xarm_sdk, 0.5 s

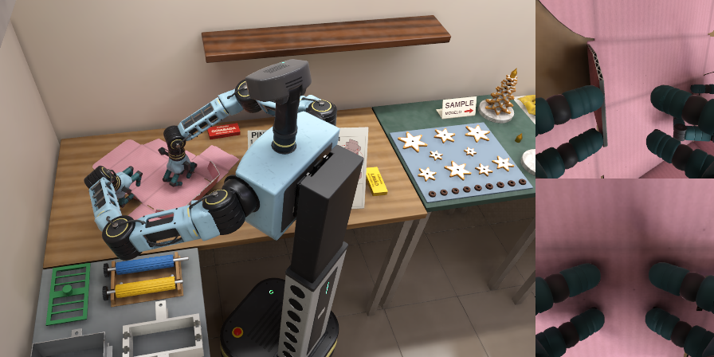R 509 -9 -4, 0 0 -100, 4 -100 0, 29, tips 18 -23 110, 19 23 110, -19 22 110, -19 -23 109. L 567 165 67, 15 -58 -80, 1 -81 59, 28, tips 19 23 109, 19 -21 108, -19 -23 110, -19 23 109. Base. Camera -461 806 1351, 39 -56 -73, -80 -60 3
right.set_servo_cartesian([508.6, -9.5, -3.7, 179.9, -0.2, 2.4])
right.set_gripper_position(221)
right.move_thumb(18.3, -22.6, 109.5)
right.move_index(18.6, 22.7, 109.7)
right.move_middle(-18.6, 22.5, 109.6)
right.move_ring(-18.6, -22.6, 109.5)
left.set_servo_cartesian([567.0, 165.1, 66.6, 143.8, -6.8, 5.3])
left.set_gripper_position(213)
left.move_thumb(18.6, 23.4, 109.0)
left.move_index(18.6, -20.8, 107.7)
left.move_middle(-18.6, -23.1, 109.5)
left.move_ring(-18.6, 23.4, 108.8)
base.move(0.0, 0.0, 0.0)

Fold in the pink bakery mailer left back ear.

right.set_servo_cartesian([507.5, -10.1, -15.1, 179.7, -0.1, 2.5])
right.set_gripper_position(251)
right.move_thumb(19.3, -25.6, 111.5)
right.move_index(18.6, 23.0, 111.3)
right.move_middle(-18.6, 24.4, 112.4)
right.move_ring(-18.6, -24.9, 112.7)
left.set_servo_cartesian([571.5, 91.6, 48.0, 135.7, 0.1, 2.3])
left.set_gripper_position(234)
left.move_index(18.6, -24.0, 109.7)
left.move_middle(-18.6, -21.9, 108.9)
left.move_ring(-18.6, 23.4, 108.6)
